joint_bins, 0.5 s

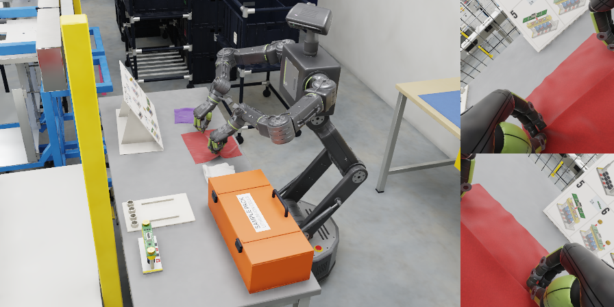R joints 69 38 -85 114 39 -72 65, 477 -82 27, -1 0 -100, 97 26 -1, 0, tips 16 49 121, 24 55 124, 6 52 123, -10 43 56, -22 42 51. L joints 84 41 -105 122 37 -71 88, 453 110 30, 1 -1 -100, -100 9 -1, 0, tips 16 -44 122, 23 -59 125, 6 -57 124, -10 -43 56, -22 -42 51. Torso joints 419. Base. Camera 911 1927 1257, -23 -80 -55, -97 25 3

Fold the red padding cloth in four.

129 127 128 129 128 127 128 0 127 119 133 129 132 131 128 129 131 128 126 135 129 126 134 129 128 129 128 131 127 126 0 128 128 128 128 128 128 128 128 128 128 128 128 128 128 128 128 128 128 128
